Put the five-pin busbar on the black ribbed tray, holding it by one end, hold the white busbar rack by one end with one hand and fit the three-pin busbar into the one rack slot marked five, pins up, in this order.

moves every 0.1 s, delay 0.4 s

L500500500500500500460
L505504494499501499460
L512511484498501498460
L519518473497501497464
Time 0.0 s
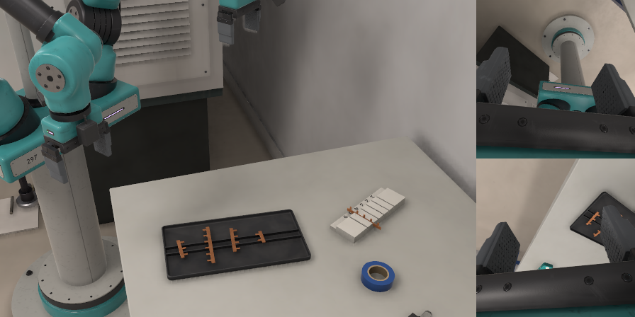C535 R428647454500600500559500581094 L501628559500600500441500419094

L525522466496502496500
L528525462496503496500
L529525461496503496500
L528525461495502495500
L528525461495502495500
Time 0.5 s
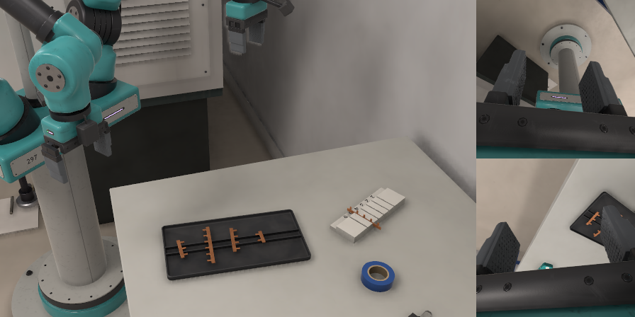C535 R428647454500600500559500581094 L507633551503600496439499420058

L528526461495503495500
L529526461495503495500
L529525461495503495500
L529525461496502494500
L528525461496502494500
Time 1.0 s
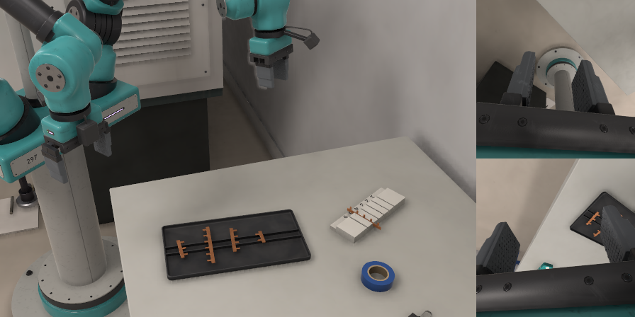C535 R428647454500600500559500581094 L522647530511599488435498424044

L529526460495503495500
L529525461495503495500
L529524461496502494500
L529525460496502494500
L529526460495502495500
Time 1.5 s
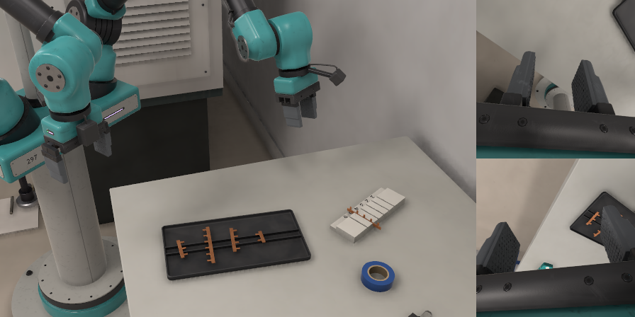C535 R428647454500600500559500581094 L538661509519596480432498427044

L528525463496502495500
L526525465497502495500
L521523471
L516520478
L510512487499500499500
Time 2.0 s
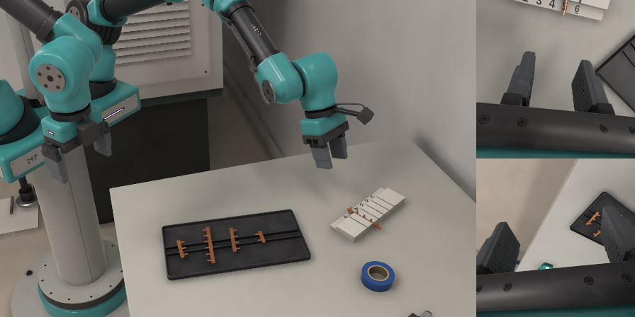C535 R428647454500600500559500581094 L553674488526592472428499430044

hold
hold
hold
L503509496500500500470
L506517493
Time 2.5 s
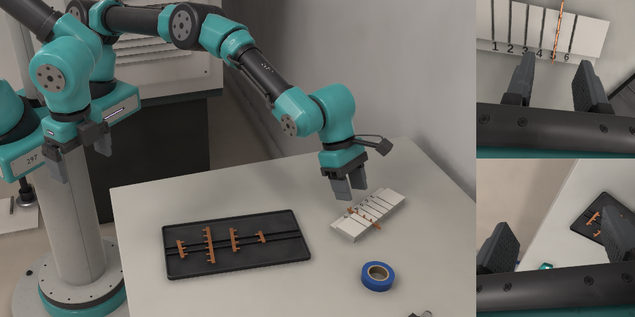C535 R428647454500600500559500581094 L561684476529591470427500431044

L505520495
L503516497
L501513498
L500510499
L501504500
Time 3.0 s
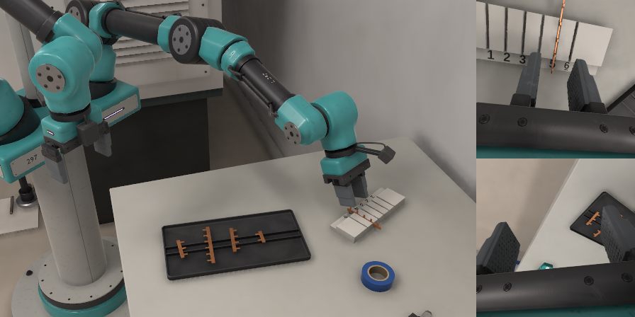C535 R428647454500600500559500581094 L563688474529591470427500431028

hold
hold
L500500500500501500486
hold
L500500500500500500500
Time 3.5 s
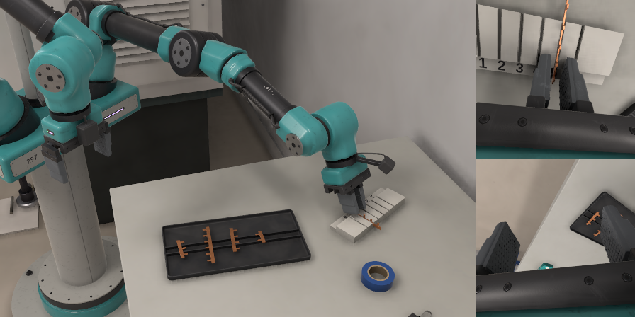C535 R428647454500600500559500581094 L563693474529591470427500431014

hold
hold
hold
L500497500
L500494500
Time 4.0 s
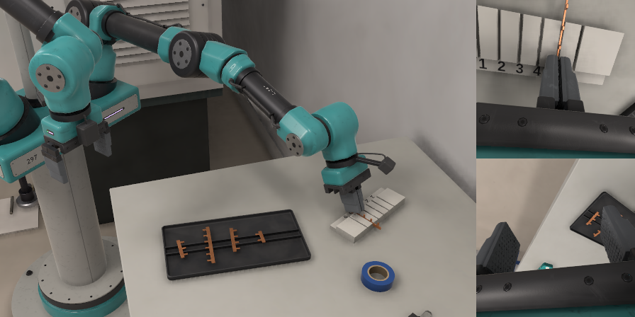C535 R428647454500600500559500581094 L563693474529591469427500432001

L500489500
L499485500501500499500
L494482499502502496500
L488481497504504493500
L481483496506506490500
L475487494507507488500
L470493494507507487500
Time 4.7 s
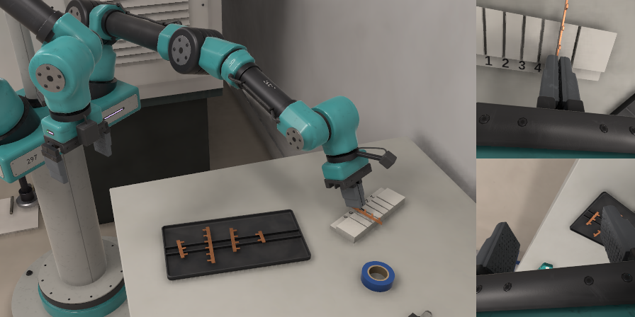C535 R428647454500600500559500581094 L563689474529591470427501432001

L467500493508507487500
L465503492508508488500
L465503492509508488500
L466502492509507488500
L467503492509506488500
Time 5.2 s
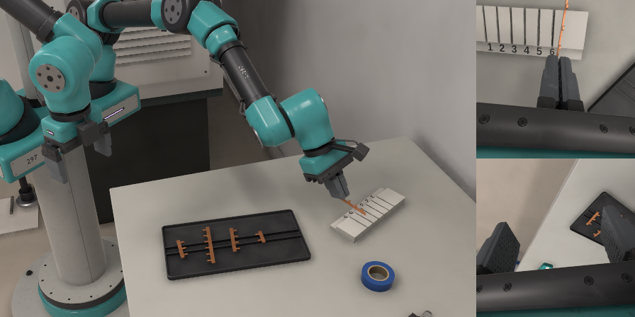C535 R428647454500600500559500581094 L552681471544587476422522441001

L468506492508505490500
L469510492507504492500
L474513494504503495500
L481514496
L489510498
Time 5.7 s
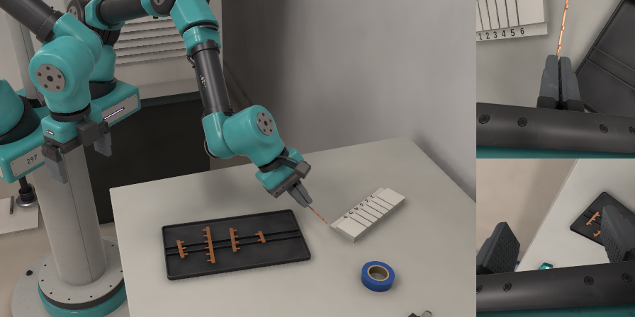C535 R428647454500600500559500581094 L533683467560578482424549458001

hold
hold
hold
L500507500
L499513500
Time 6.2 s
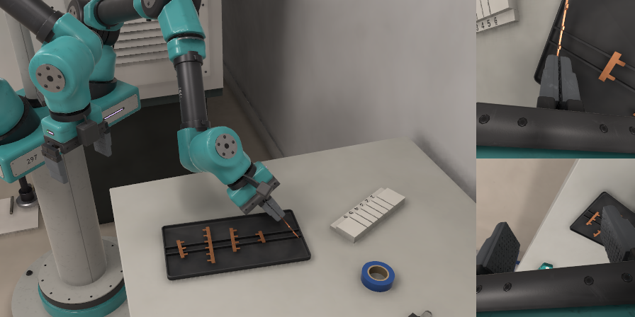C535 R428647454500600500559500581094 L521689464565574485426557464001

L499513500
L500508500500500500510
L501504501500500500508
hold
L500500500
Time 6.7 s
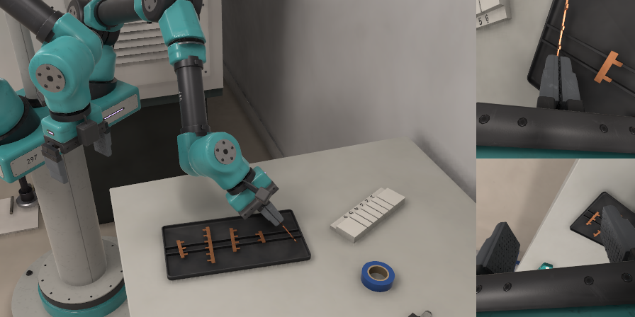C535 R428647454500600500559500581094 L520692464565574485426557464001

hold
hold
hold
R506506499500511500480 L498498499
R513513498500523500500 L495494498
R519519497500532500500 L493487497
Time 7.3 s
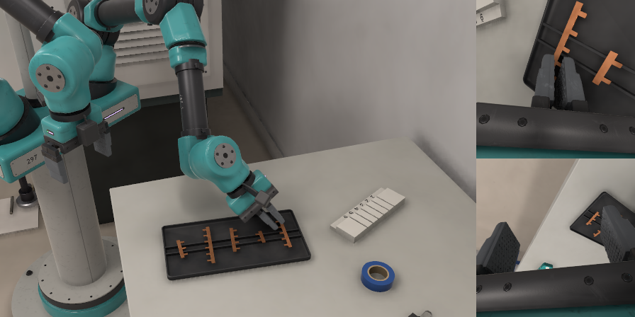C535 R428647454500600500559500581094 L521694464565574485426557464008

R521522497500537499500 L493482497500500502522
R523524497501540499500 L501482499498500507500
R524524497501541499500 L510485503494499512500
R524524497501541500500 L517486507491499516500
R522523496500540500500 L519487508489499518500
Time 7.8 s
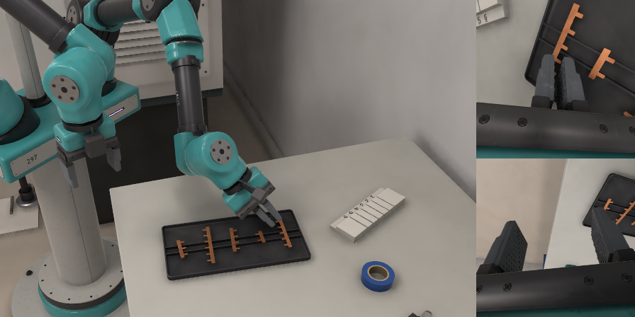C535 R434653453500600500584500554074 L518690464565574485426557464008

R522522496500538499500 L521490509489498518500
R520521497500536499500 L521493509490498517500
R520520497501536499500 L522495509489498517500
R520520497501535500500 L521495509489498516500
R521521497501536500500 L522495509488498516500
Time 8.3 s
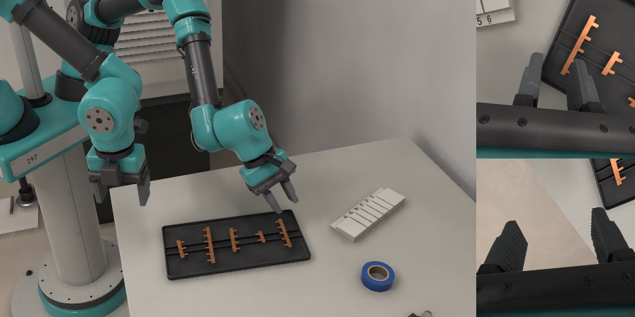C535 R446666451501600500598499482074 L525682466544586474415530457030

R522522497501538499500 L523494509487498517500
R523523496501536499500 L524494509486498517500
R524524496501530500500 L524494509486499517500
R524523497500522500500 L525493509485499516500
R521520498500512500500 L526492509484499516500
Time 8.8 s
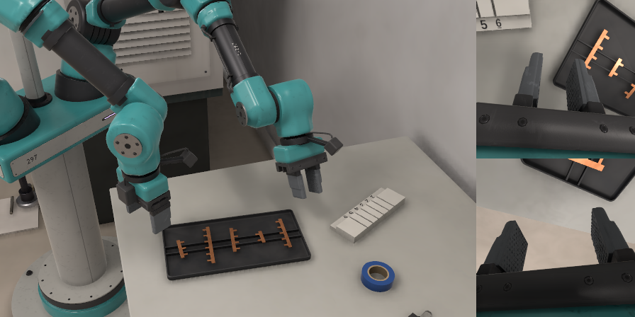C535 R458677450502600501564499423074 L538679471518588456413493451030

R515513498 L523492509486500516500
R507506498 L522493509488501515500
R502501499 L516495506492501511500
L507499503496500506500
hold
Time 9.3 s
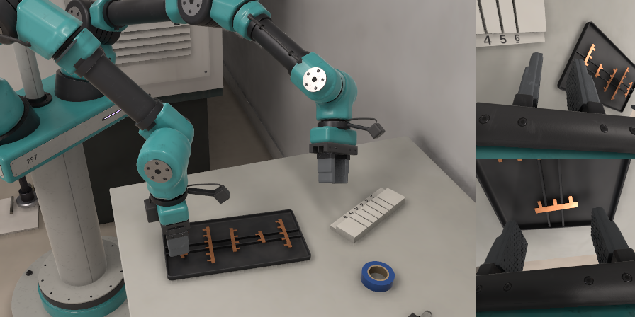C535 R470689448503600501527500404074 L551675476495575434422455456030

hold
hold
R499506501500500500488 L500500500
R499511501500501500500
R500513501
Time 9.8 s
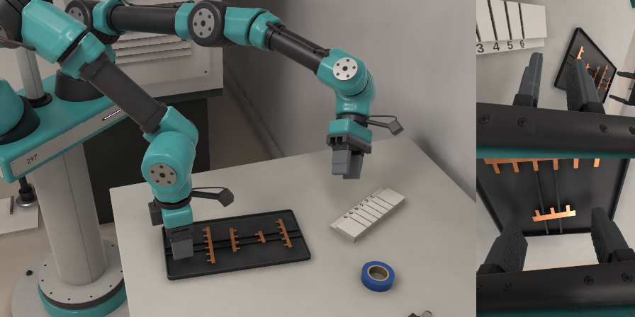C535 R471690448503600501528500404074 L557673478485566427429441462030

R500511501
R500508500
R500505500
R500503500
hold
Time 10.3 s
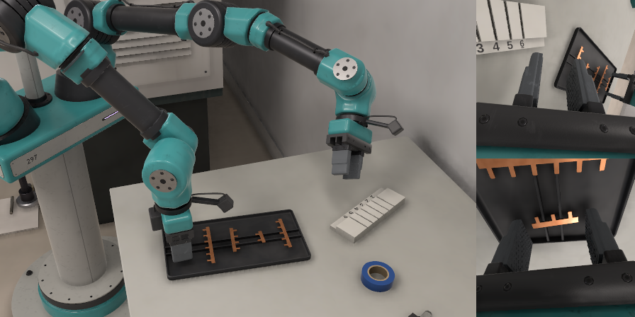C535 R471694448503600501527500404062 L557673478485566427429441462030

hold
R500499500500500500483
hold
hold
hold
hold
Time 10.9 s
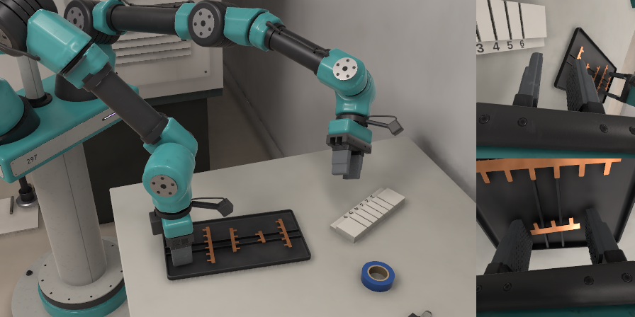C535 R471696448503600501527500404062 L557673478485566427429441462030

hold
R500495500
R501489500500499500500
R503486501500495500500
R506486502500490500500
R510486504501487498500
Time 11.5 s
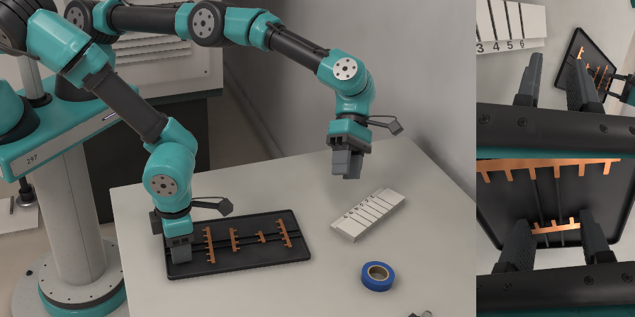C535 R471696448503600501527500404051 L557673478485566427429441462030

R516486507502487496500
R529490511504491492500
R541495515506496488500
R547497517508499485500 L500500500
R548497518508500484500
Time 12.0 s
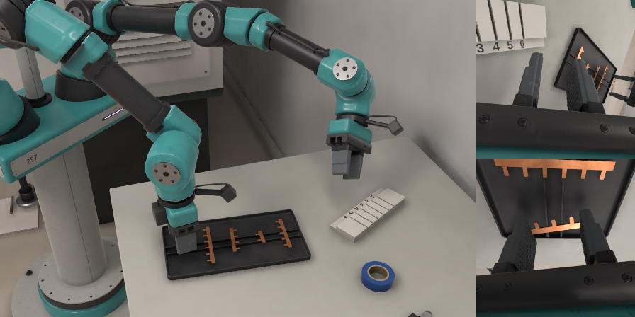C535 R473689449504600502539500408051 L557673478485566427429441462030

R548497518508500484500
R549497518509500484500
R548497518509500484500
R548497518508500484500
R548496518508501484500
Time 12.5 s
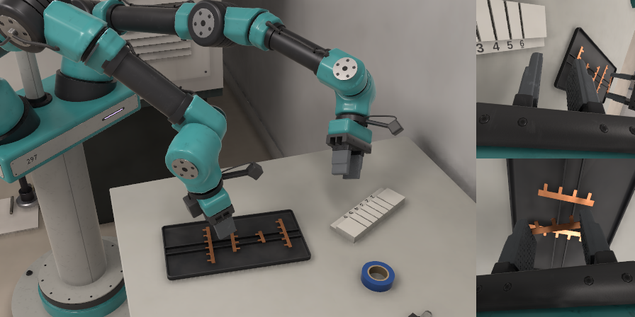C535 R494686457525596514547500412051 L557673478485566427429441462030

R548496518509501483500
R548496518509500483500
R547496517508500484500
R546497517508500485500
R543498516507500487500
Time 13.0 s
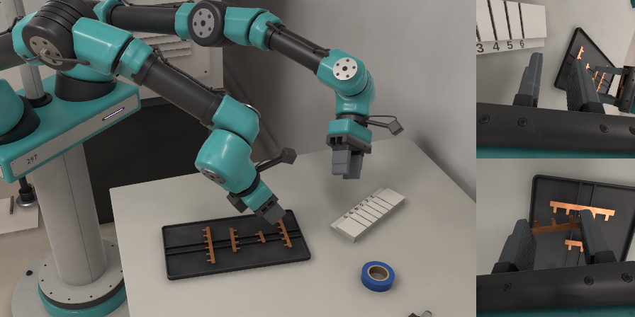C535 R520684467551582527547500412051 L557673478485566427429441462030

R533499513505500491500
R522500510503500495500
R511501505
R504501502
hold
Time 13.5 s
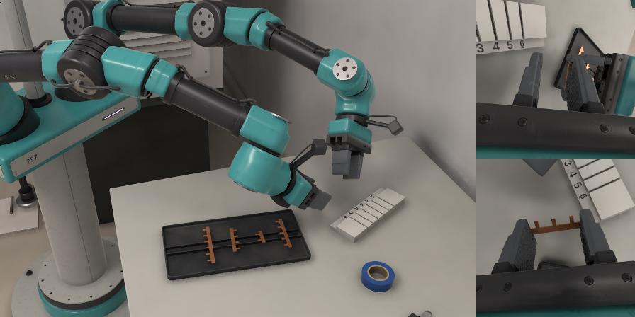C535 R545682477570560538548500412051 L557673478485566427429441462030

hold
L499504499497500504483
L499508499494501509500
L498512498493501510500
L496511497494500508500
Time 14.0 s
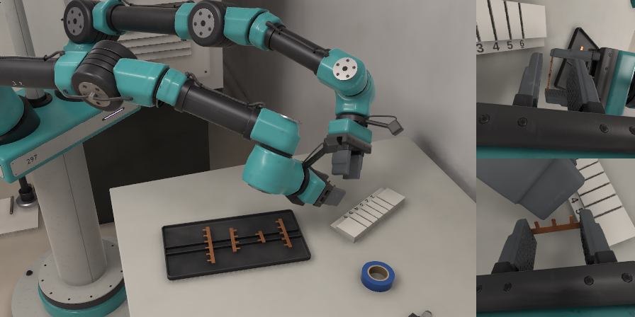C535 R551682479573556540548500412051 L557673478485566427429441462030

L495509497496500505500
L495507498
hold
hold
hold
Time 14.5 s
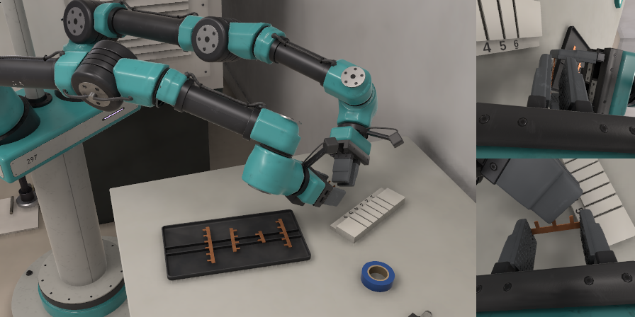C535 R551682479573556540548500412051 L555678477476556421438429468013

L500500500500500500487
hold
hold
hold
hold
hold
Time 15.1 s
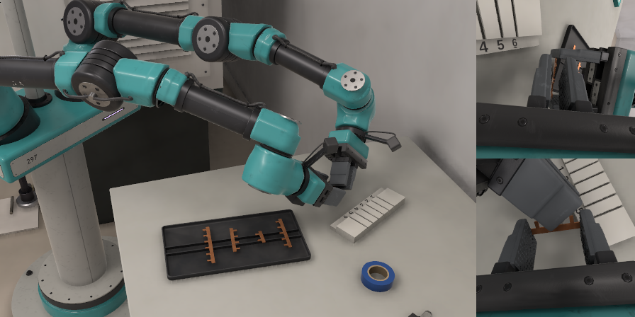C535 R551682479573556540548500412051 L554679477475556421438428469012

R500500500500500500511
hold
hold
hold
R499499499500500500532 L502498501
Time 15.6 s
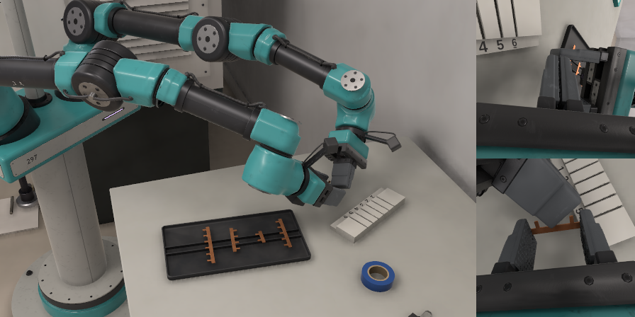C535 R551682479573556539548500412052 L554679477475555421438428469001

R497497498 L507494503501500499500
R495496497 L510494503503500495500
R494495495500501500500 L511498501504500490500
R496497493500503500500 L511501498506500487500
R501500492500505499500 L510504497507500485500
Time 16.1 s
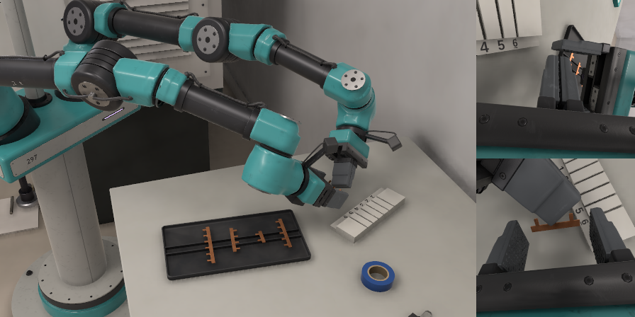C535 R551681479573556539547500412075 L555679477476556421438428469001

R506505490500507499500 L510506497508500484500
R510508489500509499500 L511506498509500483500
R513510488500510499500 L511506497509501483500
R513509488500510498500 L511505498509501484500
R513510487500510498500 L511506498509500484500
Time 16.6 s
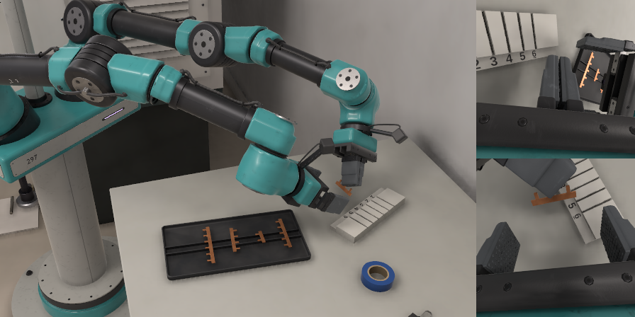C535 R550681475576555534541500409094 L561679477491569428423449462001

R513509487501510497500 L511505497509501484500
R512509489501509497500 L510505497509501485500
R509507491501507498500 L510508498509501486500
R506504494500505498500 L508509499507501489500
L504514499504500494500
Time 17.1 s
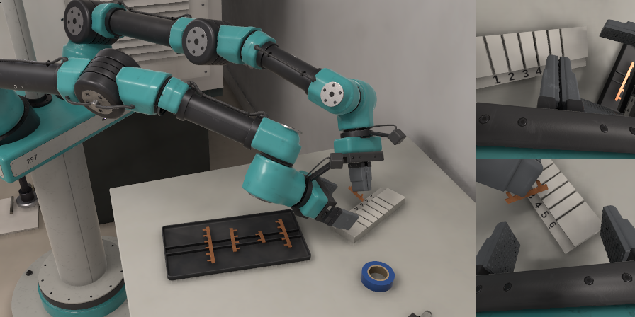C535 R556685469582553521525500403094 L567682476510579439412478458001

L501512499
hold
hold
hold
hold
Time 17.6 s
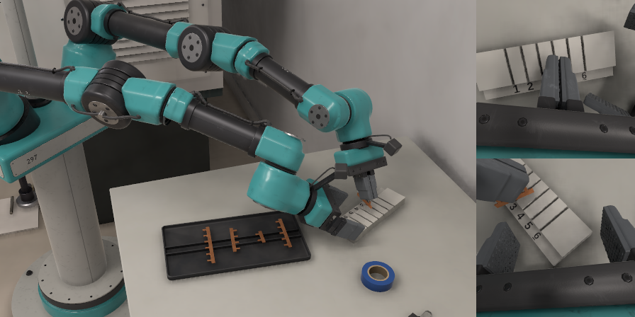C535 R560688465586550514516500401094 L570687475524582448409500458000

R505505501
R509511502
R507513503
R503510502500499500500
R497506504500496500500 L500500500
R493504507500494500500
